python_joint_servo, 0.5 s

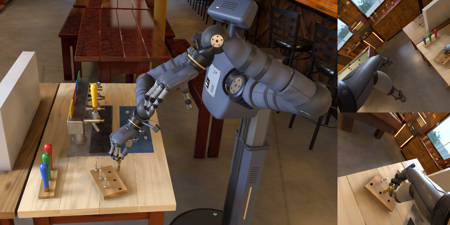R joints 60 7 -82 95 23 -77 57, 510 112 136, 11 -5 -99, 88 47 7, 7, tips 15 37 124, 24 60 125, 6 57 124, -9 40 58, -21 40 53. L joints 27 111 6 107 109 -80 18, 403 441 528, 0 0 -100, -100 0 0, 96, tips 15 12 123, 21 -106 124, 4 -106 125, -13 -107 122, -28 -104 102. Torso joints 769. Base. Camera 609 1285 969, -21 -86 -47, -98 20 6
right.servo_j([1.040, 0.129, -1.430, 1.664, 0.402, -1.344, 0.987])
right.gripper.move(0.007)
right.move_thumb(0.015, 0.037, 0.124)
right.move_index(0.024, 0.060, 0.125)
right.move_middle(0.006, 0.057, 0.124)
right.move_ring(-0.009, 0.040, 0.058)
right.move_little(-0.021, 0.040, 0.053)
left.servo_j([0.479, 1.934, 0.103, 1.866, 1.896, -1.400, 0.318])
left.gripper.move(0.096)
left.move_thumb(0.015, 0.012, 0.123)
left.move_index(0.021, -0.106, 0.124)
left.move_middle(0.004, -0.106, 0.125)
left.move_ring(-0.013, -0.107, 0.122)
left.move_little(-0.028, -0.104, 0.102)
torso.move(0.769)
base.move(0.000, 0.000, 0.000)

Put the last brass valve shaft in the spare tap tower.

right.servo_j([1.039, 0.505, -1.564, 2.045, 0.153, -1.307, 0.928])
right.gripper.move(0.000)
right.move_thumb(0.017, 0.049, 0.119)
right.move_index(0.023, 0.053, 0.123)
right.move_middle(0.006, 0.052, 0.122)
right.move_ring(-0.010, 0.042, 0.056)
right.move_little(-0.021, 0.041, 0.051)
left.servo_j([0.479, 1.935, 0.103, 1.868, 1.896, -1.400, 0.319])
